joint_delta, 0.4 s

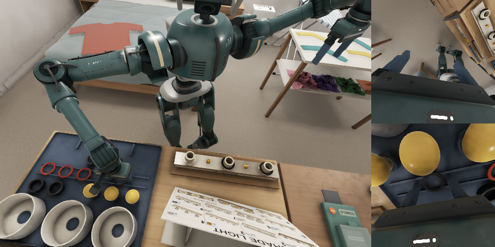R joints 68 97 -91 111 -96 68 50, 308 -482 25, 0 0 -100, -56 -83 0, 69. L joints 149 63 -112 102 -57 115 -139, 351 332 401, 0 0 -100, 0 -100 0, 110. Torso joints 435. Base. Camera 609 -397 736, -50 31 -81, 45 89 7

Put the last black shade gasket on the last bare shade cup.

R498499499499499497501476
